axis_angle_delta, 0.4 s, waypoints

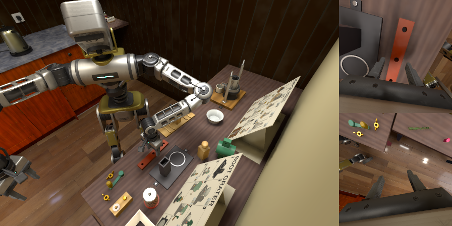R 523 -272 247, 0 0 -100, 97 -26 0, 63. L 329 170 48, -1 0 -100, -76 -65 1, 56. Base. Camera 837 204 846, -69 9 -72, 16 99 -4

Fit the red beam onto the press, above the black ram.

right position: 0.0 0.0 0.0
left position: -0.1 -0.3 -3.0; rotation: 0.66 -0.18 -0.73 0.6
base: 0.0 0.0 0.0
